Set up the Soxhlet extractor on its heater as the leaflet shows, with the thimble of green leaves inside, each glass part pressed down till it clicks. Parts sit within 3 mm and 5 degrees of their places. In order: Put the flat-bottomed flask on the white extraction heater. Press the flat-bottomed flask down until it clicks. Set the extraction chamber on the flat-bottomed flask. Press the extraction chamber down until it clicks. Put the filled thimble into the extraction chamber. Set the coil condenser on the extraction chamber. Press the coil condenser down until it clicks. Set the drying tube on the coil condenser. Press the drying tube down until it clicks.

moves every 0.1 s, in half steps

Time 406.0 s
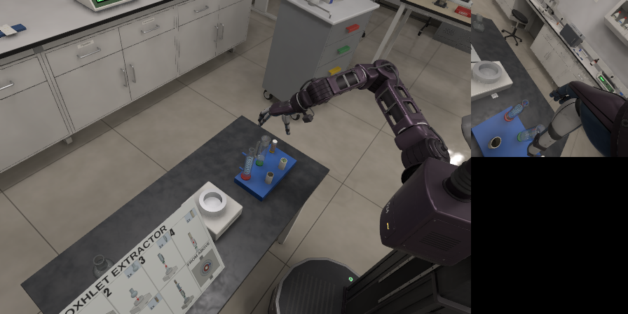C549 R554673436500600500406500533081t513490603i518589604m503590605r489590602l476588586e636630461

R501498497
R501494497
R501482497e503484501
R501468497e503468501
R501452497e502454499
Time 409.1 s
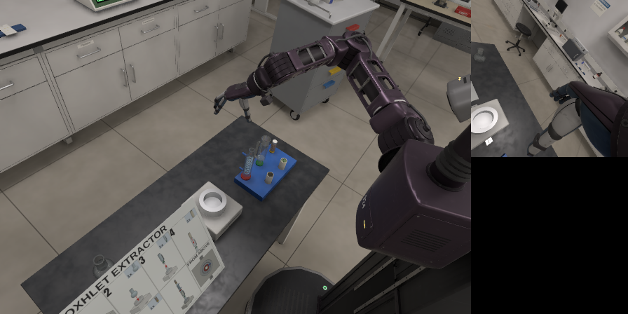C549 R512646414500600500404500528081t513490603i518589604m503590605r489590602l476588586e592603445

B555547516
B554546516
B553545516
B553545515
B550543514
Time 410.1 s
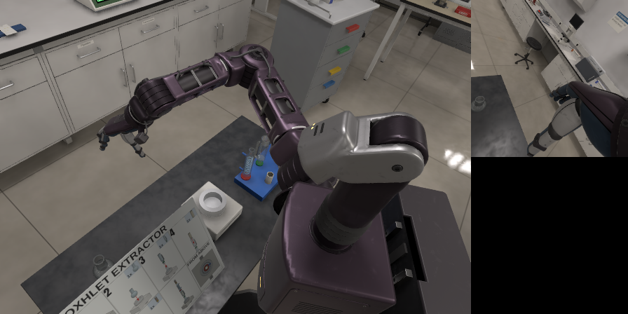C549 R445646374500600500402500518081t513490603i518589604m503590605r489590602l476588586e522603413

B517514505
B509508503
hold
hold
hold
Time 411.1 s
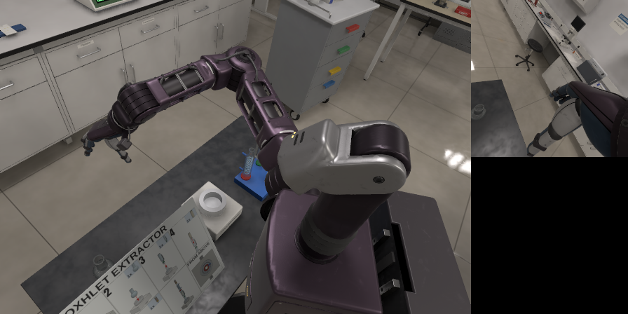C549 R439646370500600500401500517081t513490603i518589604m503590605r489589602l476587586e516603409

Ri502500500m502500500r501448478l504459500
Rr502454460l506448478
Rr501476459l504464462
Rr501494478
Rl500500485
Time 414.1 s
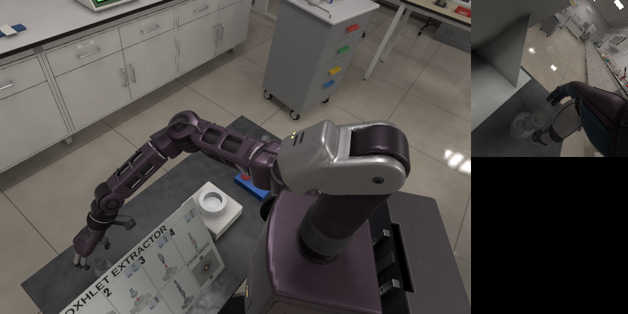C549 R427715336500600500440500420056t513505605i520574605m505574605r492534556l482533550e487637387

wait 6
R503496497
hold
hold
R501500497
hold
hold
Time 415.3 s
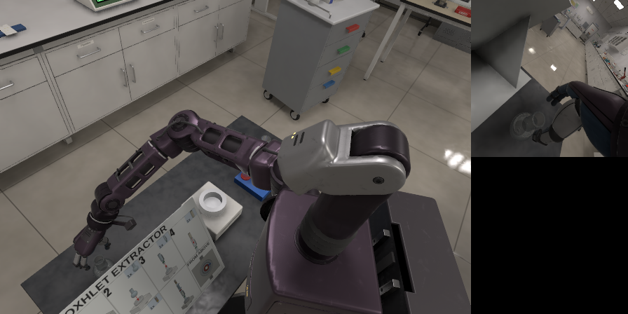C549 R427715335500600500440500420056t513505605i520574605m505574605r492534556l482533550e487637387

R501512497t500504500i500495500m500495500
R502528499
R502542499t500504500i500495500m500495500
R502546499t500504500i500495500m500495500
R501540497t500504500i500495500m500495500
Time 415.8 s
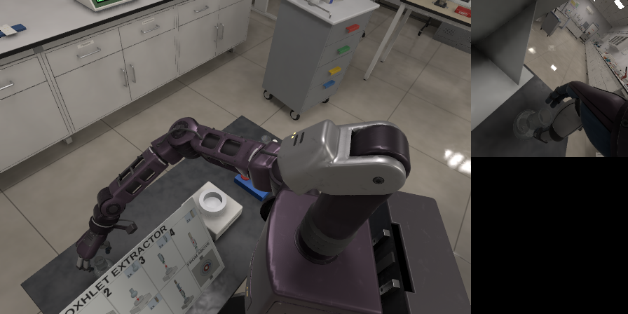C549 R427722336500600500440500420045t513510605i520568605m505568605r492534556l482533550e487643385

R501528497t500504500i500495500m500495500
R501512497t500504500i500495500m500495500
Rt500504500i500495500m500495500
Rt500504500i500495500m500495500
Rt500505500i500495500m500495500
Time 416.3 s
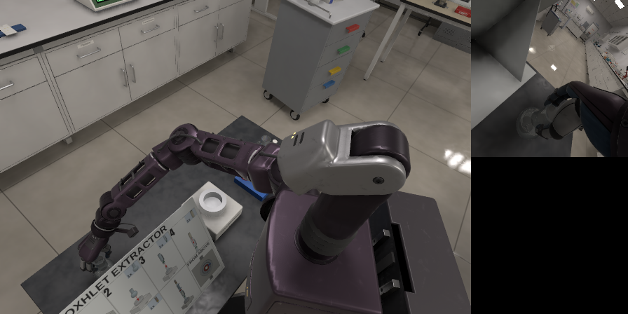C549 R427726336500600500440500420031t513516605i520560605m505559605r492534556l482533550e487646383

Rt500505500i500495500m500495500
Rt500505500i500495500m500495500
Rt500502500i500499500m500499500
Rt500507498i500498499m500498499r500500499l500500499
Rt501512497i499496498m500496498r500500497l500500498
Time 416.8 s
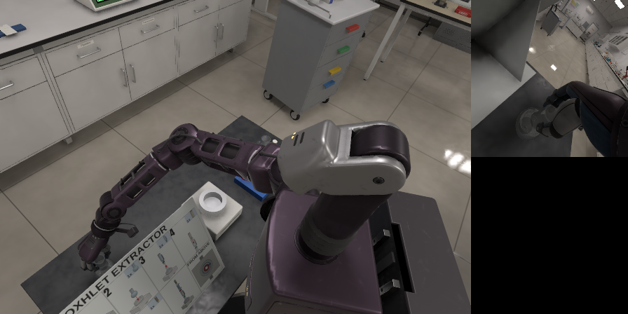C549 R427726336500600500440500420026t513518605i520556605m505557606r492534555l482533550e487645383

R501498497t501512497l501500498
R501482497500502500500t501512498i499494499m500494498r500500497l501500498e496480506
R501460497500506500500t500511498l501500498e492460513
R499432498500516500500r500500498e487428519
R501414496500526500500r500500498l500500498e485406520
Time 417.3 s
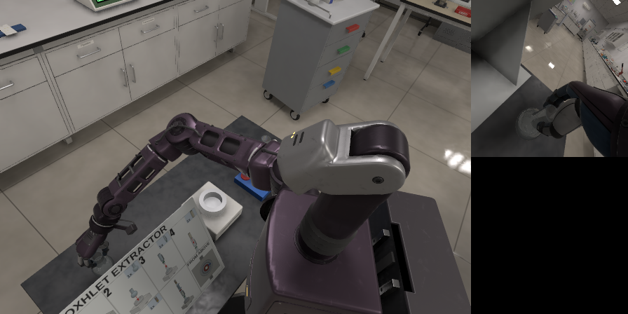C549 R427717336500600500435500424025t513519605i520556606m505557605r492533551l483533547e486638385

R500408494500534500500e494408521
R503410489500540500500r500500498l500500498e505438521
R501414485499542498500e514464523
R497418478500542500500e509478514
R492434463500538500500r500501498l500501499e494490496
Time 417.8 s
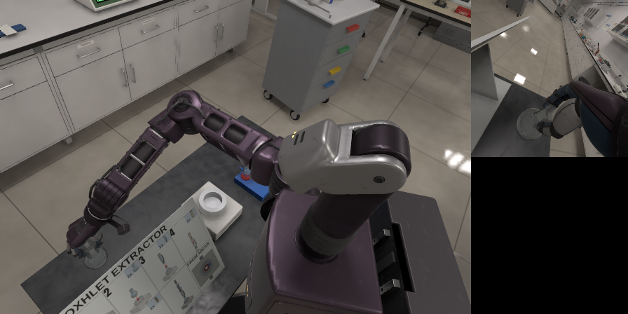C549 R427697333500600500414500448025t513519605i520556606m505557605r492533549l482533545e487624390

R488454447500536500500e479502475
R490484444500526500500e475510468
R491504454500518500500
R496510474
Rt501511498r499501499l500501499
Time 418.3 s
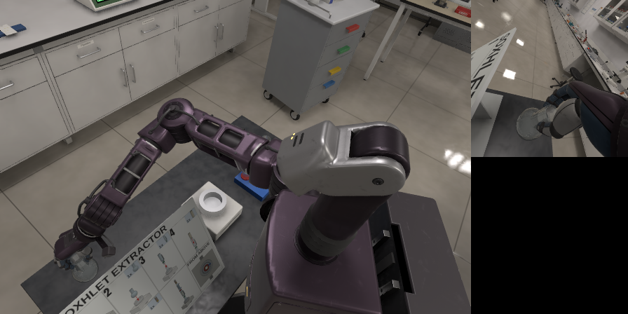C549 R424694323501600500407501463025t513519605i520556606m505557605r492534548l482534544e482626384

hold
hold
hold
B499499497
B497496488
B493492475
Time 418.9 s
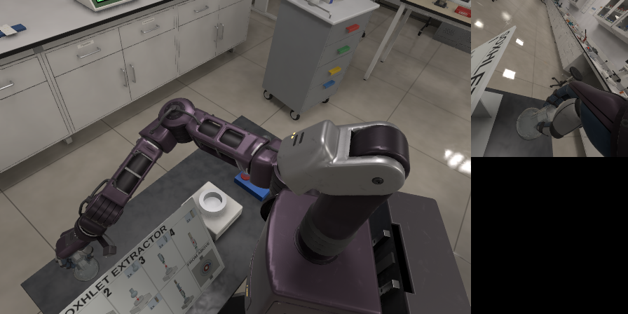C549 R425695325501600500407501465025t513519605i520556606m505557605r491535547l482535543e484626386

B488487462
B485483450
B482480440
B479478431
B477476426
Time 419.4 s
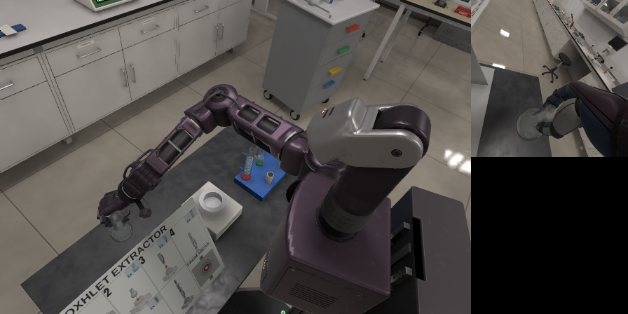C549 R443695356501600500401501483025t513519605i520556606m505557605r491535547l482535543e512626404

B476476423
B476475421
B477476424
B478477428
B480479434
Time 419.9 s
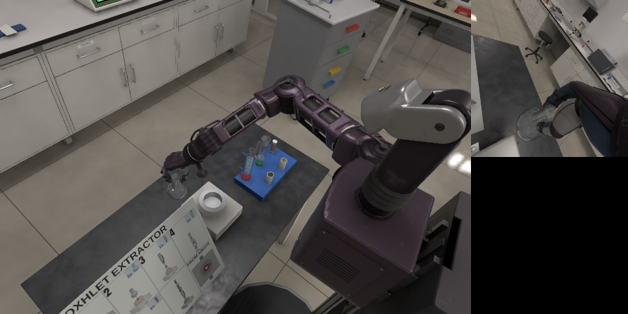C549 R480694394500600500401500511025t513519605i520556606m505557605r491535547l482535543e558626421

B483481443
B486485455
B490489467
B494494479
hold
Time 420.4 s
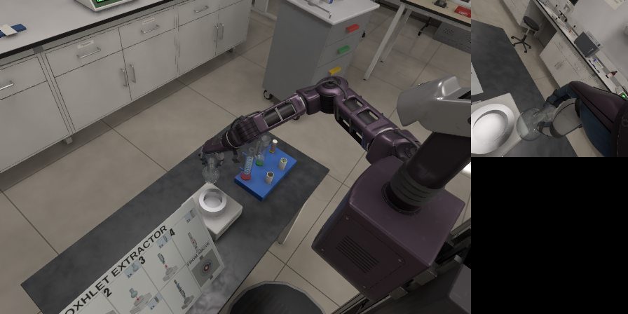C549 R504694409500600500403500526025t513519605i520556606m505557605r491535547l482535543e585626424

hold
hold
hold
hold
hold
